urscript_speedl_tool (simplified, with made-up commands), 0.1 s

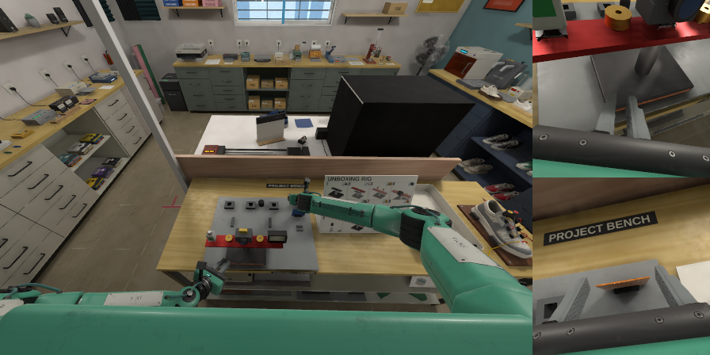R 171 772 568, 1 74 67, 100 0 -3, 88. L -170 779 238, 36 56 74, 89 1 -45, 14. Base. Head 1 47. Camera 849, 0 73 68, 100 0 0

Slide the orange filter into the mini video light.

right: speedl(in_tool([-0.003, 0.004, -0.002, 0.00, 0.00, 0.00]), a=5)
right: rq_move(143)
left: speedl(in_tool([0.000, 0.000, 0.000, 0.00, 0.00, 0.00]), a=5)
left: rq_move(222)
set_base([0.000, 0.000, 0.00])
set_head([0.00, 0.00])
